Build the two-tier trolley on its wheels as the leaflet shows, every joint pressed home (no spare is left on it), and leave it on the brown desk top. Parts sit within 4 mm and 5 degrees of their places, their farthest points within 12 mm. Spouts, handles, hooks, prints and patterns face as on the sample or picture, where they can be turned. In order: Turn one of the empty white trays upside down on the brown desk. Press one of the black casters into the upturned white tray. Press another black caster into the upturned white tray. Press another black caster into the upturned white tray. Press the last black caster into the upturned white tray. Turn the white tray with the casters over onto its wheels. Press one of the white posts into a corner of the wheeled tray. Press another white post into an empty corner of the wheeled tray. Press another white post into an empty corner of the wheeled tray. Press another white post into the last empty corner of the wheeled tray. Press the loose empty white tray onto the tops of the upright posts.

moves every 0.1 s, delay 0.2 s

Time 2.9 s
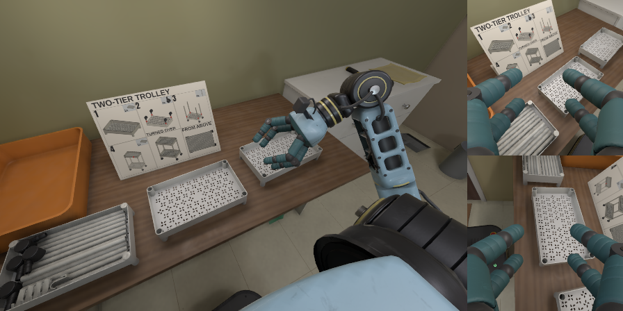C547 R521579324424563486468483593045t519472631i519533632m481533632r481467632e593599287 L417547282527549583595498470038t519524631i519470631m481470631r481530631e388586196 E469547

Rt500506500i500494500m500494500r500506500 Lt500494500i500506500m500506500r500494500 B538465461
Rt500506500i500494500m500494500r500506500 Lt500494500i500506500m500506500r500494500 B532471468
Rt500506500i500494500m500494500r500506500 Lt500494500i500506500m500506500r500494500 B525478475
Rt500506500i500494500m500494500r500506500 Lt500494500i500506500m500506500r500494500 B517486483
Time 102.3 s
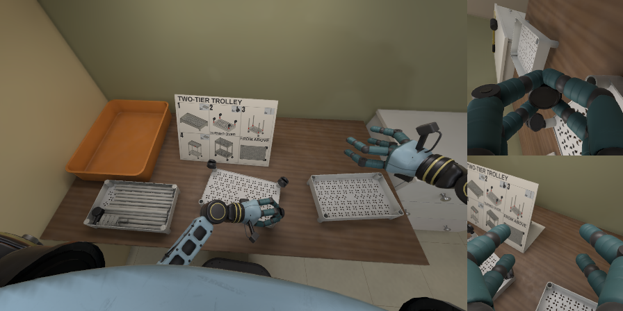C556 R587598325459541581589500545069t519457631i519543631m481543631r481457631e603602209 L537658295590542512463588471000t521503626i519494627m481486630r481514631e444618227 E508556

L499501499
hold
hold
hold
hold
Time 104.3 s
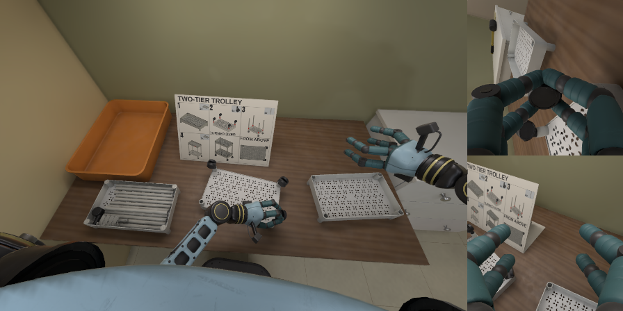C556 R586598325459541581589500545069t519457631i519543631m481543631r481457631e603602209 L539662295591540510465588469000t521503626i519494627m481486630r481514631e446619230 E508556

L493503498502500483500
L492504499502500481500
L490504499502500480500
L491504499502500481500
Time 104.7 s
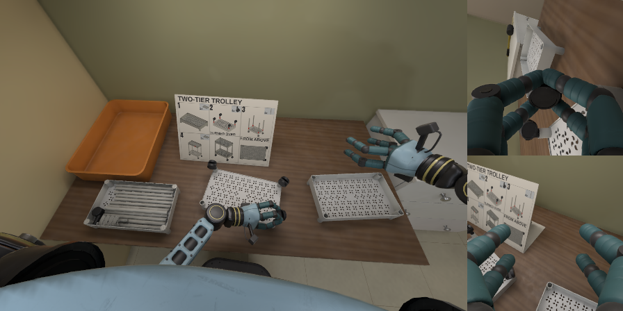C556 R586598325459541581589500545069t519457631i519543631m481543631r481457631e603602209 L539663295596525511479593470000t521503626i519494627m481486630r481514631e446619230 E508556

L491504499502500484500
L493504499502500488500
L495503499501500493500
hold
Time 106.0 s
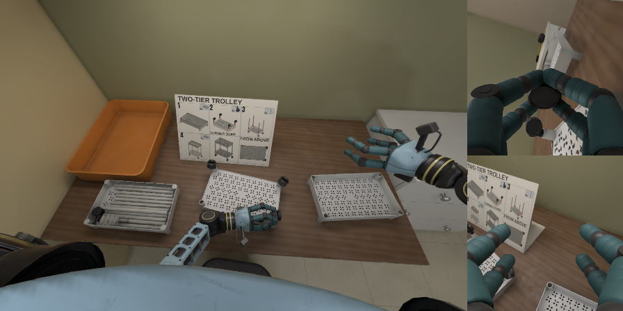C556 R586598325459541581589500545069t519457631i519543631m481543631r481457631e603602209 L535664295599500511503596473000t521505627i519493628m481485631r481515631e451619235 E508556

L499497499498500517500t499507501i500487502r500505500
L499495499498500522500t500501500i500495501m500498500r500501500
L500494499498500521500t500498500i500501500m500500499
L499495499499500515500m500501500
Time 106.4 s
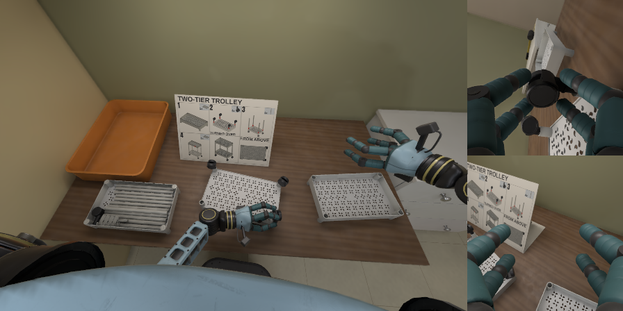C556 R586598325459541581589500546069t519457631i519543631m481543631r481457631e603602209 L535665294599513511491595471029t519522631i519477631m481479631r481521631e448619232 E508556

L499498500i500503499m500501500
L499499500t500499500
Lt500494500i500506500m500505500r500495500
Li500505500
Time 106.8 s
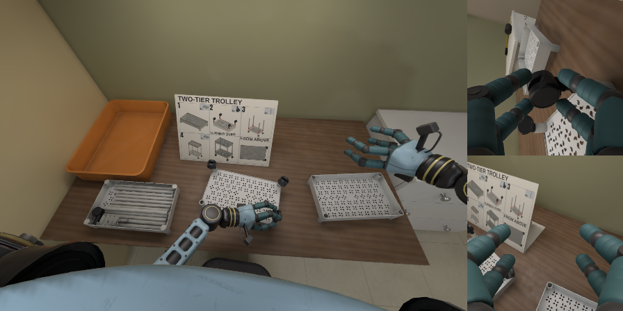C556 R587598325459541581589500546069t519457631i519543631m481543631r481457631e603602209 L535664294595529511475592470025t519520631i519479631m481480631r481520631e443619230 E508556

Lt500494500i500505500m500505500r500495500
Lt500494500i500505500m500506500r500501500
Lt500499500i500505500m500501500
Li500505500
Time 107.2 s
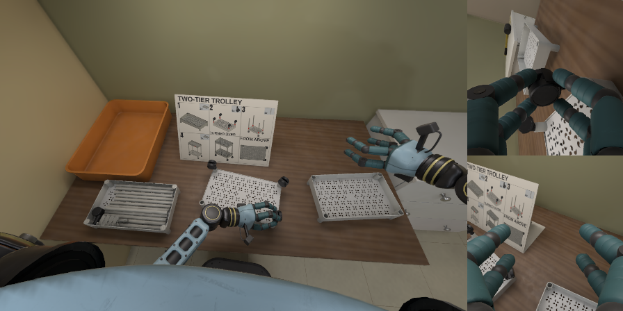C556 R587598325459541581589500545069t519457631i519543631m481543631r481457631e603602209 L535664294595529510475592470015t519515632i519484631m481483631r481517631e443619230 E508556

Lt500487494i500516493m500519492r500481493
Lt500475487i500530482m500535480r500465482
Li500530481m500535479r500466481
L499503499
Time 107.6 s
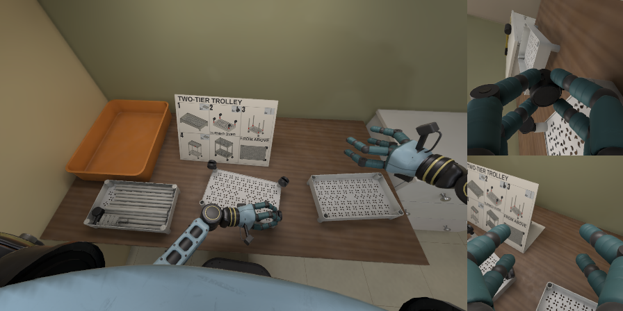C556 R587598325459541581589500545069t519457631i519543631m481543631r481457631e603602209 L535664295595529510475592470005t519510630i519489631m481485631r481516631e443619230 E508556

L499506499t498482490i500527481m500537476r500465478
L499510499t498480487i500530476m500540471r500461473
L499514499t498478485i500533472m500543466r500459469
L499515499i500533473m500543467
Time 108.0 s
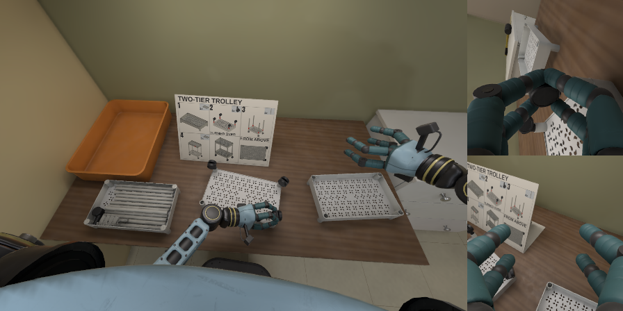C556 R587598325459541581589500546069t519457631i519543631m481543631r481457631e603602209 L535664295595529511475592470000t520505628i519494628m481486631r481514630e443619231 E508556

L499514499r500460470
L499512499
L499510499
hold
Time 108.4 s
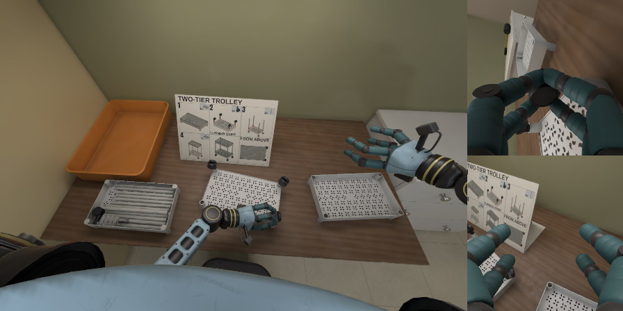C556 R587598325459541581589500545069t519457631i519543631m481543631r481457631e603602209 L536667295595528511476592470000t521504627i519494628m481485631r481512630e444619232 E508556

hold
hold
L499503500
L499499500t498481487r500463472
L499498500t498490493i500524484m500534479r500473483
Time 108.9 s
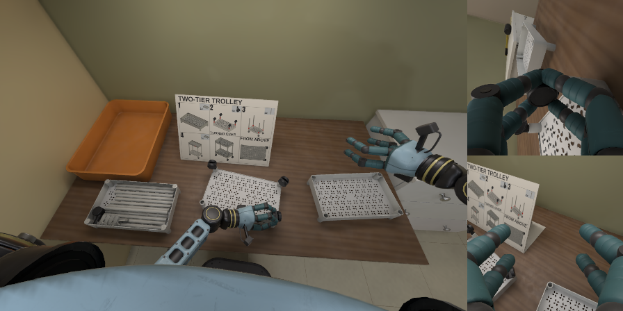C556 R587598325459541581589500545069t519457631i519543631m481543631r481457631e603602210 L536668295595528511476593471000t521503627i519493628m481484632r481511629e445619233 E508556

Lt498510502i500499499m500508495r500497497
Lt498525504i500479503m500487500r500516501
Lt499527504i500474503m500483500r500518501
Lt499523502i500473503m500483500r500519501
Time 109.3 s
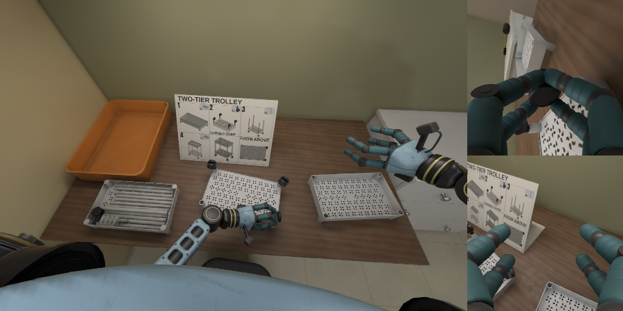C556 R587598325459541581589500545069t519457631i519543631m481543631r481457631e603602209 L535667294595529511475592470000t520508628i519492628m481484631r481515630e444619231 E508556

Lt499508500i500487501m500491500r500509501
Lt499500500i500497500m500498500r500502500
Lt500497500i500502500
L498499499i500503500
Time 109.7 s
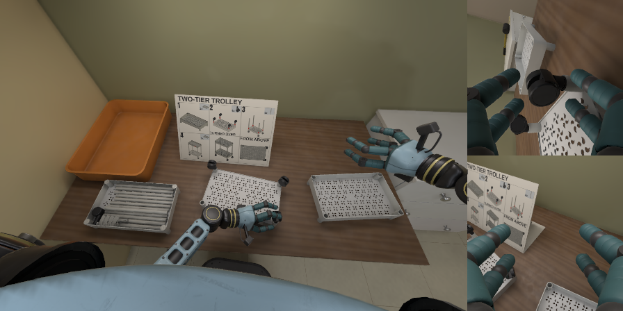C556 R587598325459541581589500546069t519457631i519543631m481543631r481457631e603602209 L535667295595529510475592470049t518532631i519467631m481468631r481531631e444619232 E508556

Lm500501500
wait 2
L488495498
L477490497
L470478496500499500500
L468468497500498501500
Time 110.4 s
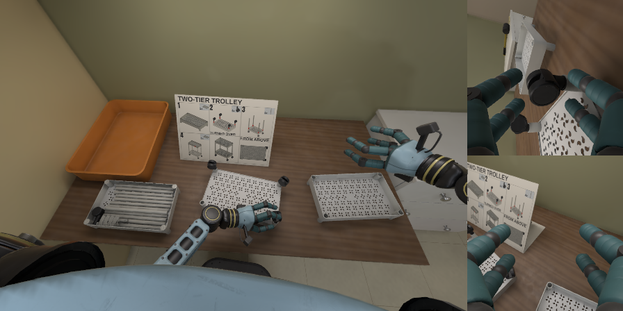C556 R587598325459541581589500545069t519457631i519543631m481543631r481457631e603602209 L534667294595529511475592470045t519531631i519469631m481469631r481531631e443619231 E508556

L460469500500493504500
L450478504501488507500i500501500
L442489508501483509500t500494499i500509499m500509499r500491499e474482466
L438496509502481510500t500497500i500503500m500503500r500497500e479480465
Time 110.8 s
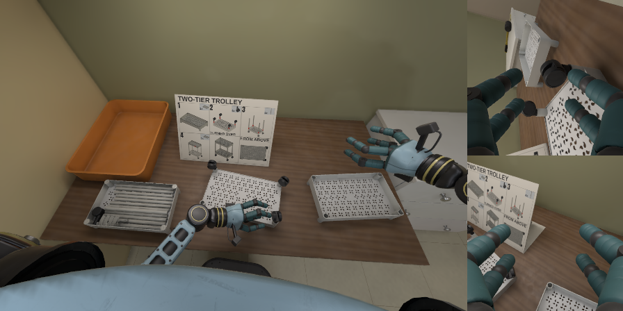C556 R587598325458541581589500546069t519457631i519543631m481543631r481457631e603602209 L524659294594532513474591469045t519531631i519469631m481469631r481531631e434617225 E508556

L436500510502480511500t500492498i500512497m500512497r500488497e484479465
L436502510502479512500t500501500i500498500m500499500r500501500
L436503511501479512500
L437503511501478512500t500503501i500495501
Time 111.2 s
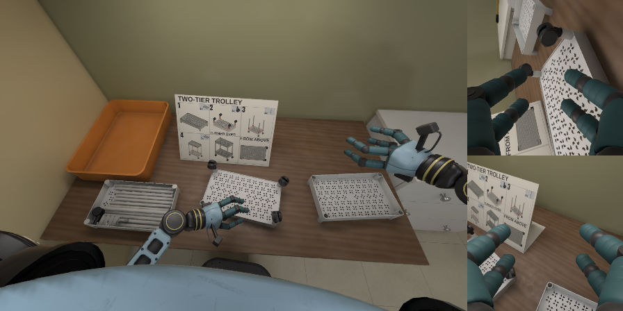C556 R587598325458541581589500546069t519457631i519543631m481543631r481457631e603602209 L504656297585542531470589465034t519526631i519475631m481475630r481525630e426611214 E508556

L437503511501479512500m500497501r500503501e501481473
L436503511502478512500e507483475
L436503511501479513500e512486477
L435503510501479513500e516489480
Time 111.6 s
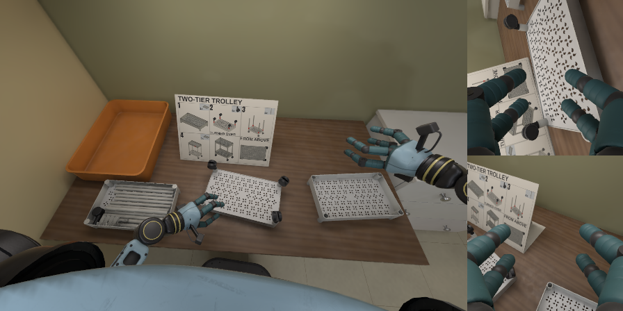C556 R587598325459541581589500546069t519457631i519543631m481543631r481457631e603602209 L483657301569552550467585458038t519528631i519473631m481473631r481527631e423604204 E508556

L434503510499479514500
L433502509498479514500
L433500508496479514500
L432499507495480514500
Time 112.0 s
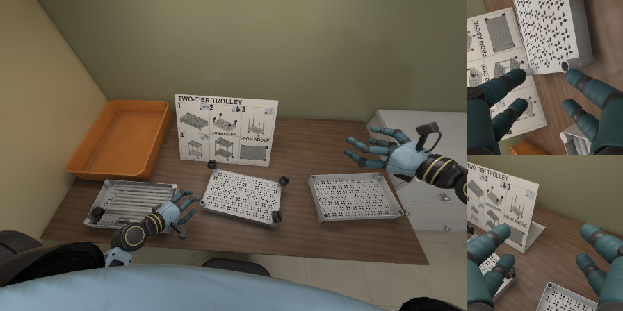C556 R587598325459541581589500546069t519457631i519543631m481543631r481457631e603602209 L461658305548560564466580451038t519527631i519473631m481472631r481528631e427600198 E508556

L431497505493480514500e526507502
L431496504491481514500e522511508
L432494502488482513500e516514514
L433493501486483512500
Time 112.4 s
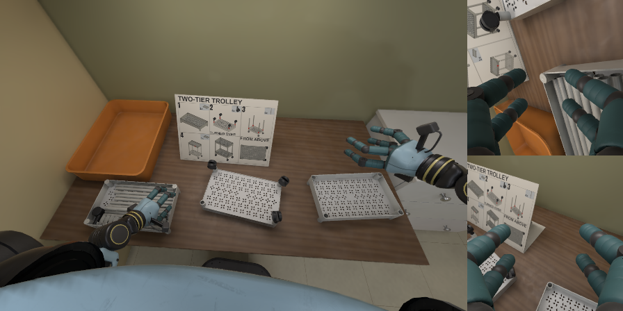C556 R587598325459541581589500545069t519457631i519543631m481543631r481457631e603602209 L439658308523569569466572439038t519527631i519473631m481472631r481528631e433600196 E508556

L435492499484484511500
L436491498483485511500
L439490497481486510500
L441489496481487510500
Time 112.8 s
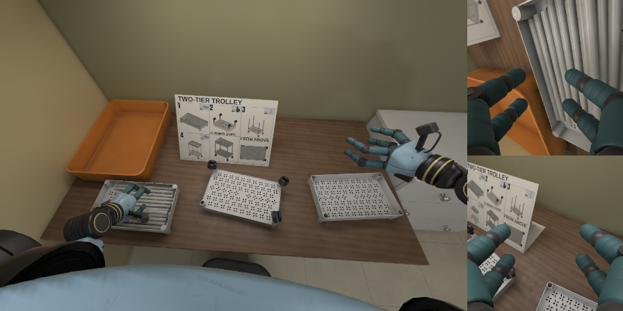C556 R587598325459541581589500546069t519457631i519543631m481543631r481457631e603602209 L416656308501580560470557424038t519527631i519473631m481472631r481528631e435605201 E508556

L442488496480487509500
L443487495480488509500
L443487495479488508500
L444489495480488508500
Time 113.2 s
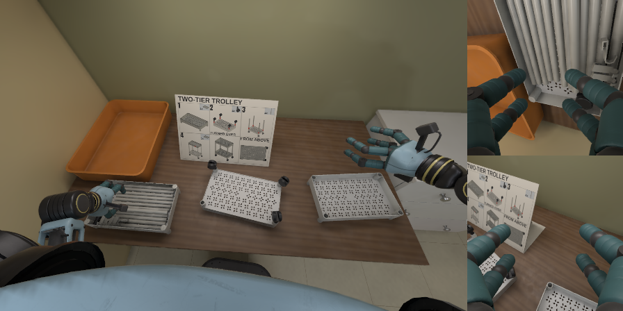C556 R587598325459541581589500546069t519457631i519543631m481543631r481457631e603602209 L396653306484590541477536410038t519527631i519473631m481472631r481528631e427609211 E508556

L446497496481489508500
L451507496482490507500
L465518497487493505500
L480524497
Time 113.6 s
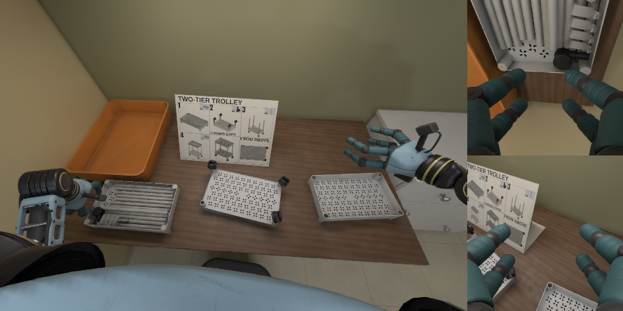C556 R587598325459541581589500546069t519457631i519543631m481543631r481457631e603602209 L380650304473594520485516402038t519527631i519473631m481472631r481528631e414610223 E508556

L493520498497498502500
hold
hold
hold
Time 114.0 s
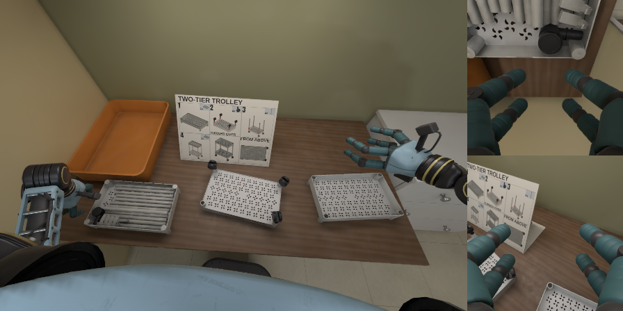C556 R587598325459541581589500546069t519457631i519543631m481543631r481457631e604602209 L369656303467594504492501400038t519527631i519473631m481472631r481528631e410609228 E508556

hold
hold
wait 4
L501511498499500500500
L501523497498500500500
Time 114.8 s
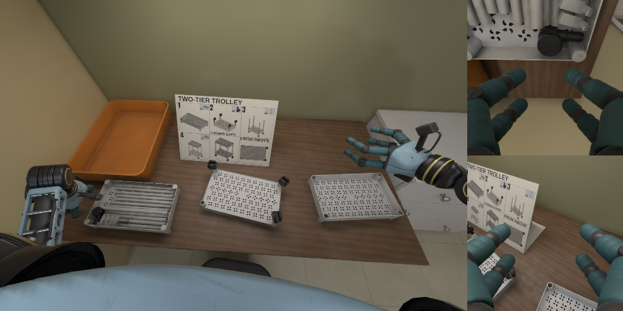C556 R587598325459541581589500545069t519457631i519543631m481543631r481457631e603602209 L369657303467594503493501400038t519527631i519473631m481472631r481528631e410610229 E508556

L501531496497500501500
L501531497497499501500
L501527498
L501521498499500500500
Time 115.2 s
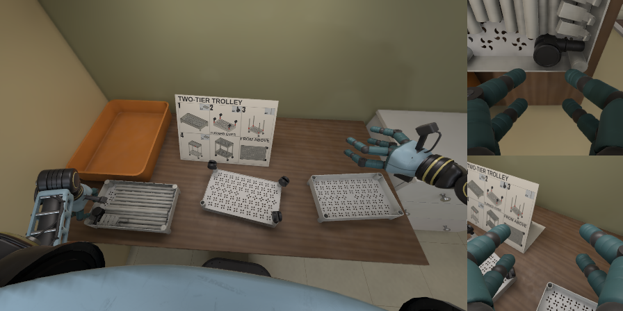C556 R587598325459541581589500545069t519457631i519543631m481543631r481457631e603602209 L369664302466594501493499400038t519527631i519473631m481472631r481528631e411610229 E508556

L500513499
L500506501
L501502509
L502500519
